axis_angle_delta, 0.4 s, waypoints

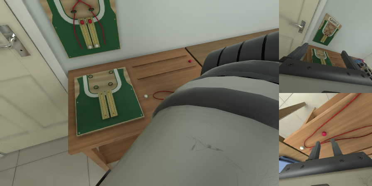R 103 -523 856, 19 -23 -95, 78 63 0, 35. L 398 93 1147, 55 -83 -7, -78 -54 32, 110. Base. Head -52 52. Camera 86 -59 1342, 38 -48 -79, -78 -62 0

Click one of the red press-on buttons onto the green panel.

right position: -0.3 0.0 -1.9; rotation: 0.07 1.00 -0.07 0.5
left position: 0.0 0.0 0.0
base: 0.0 0.0 0.0
head: 0.1 -0.1
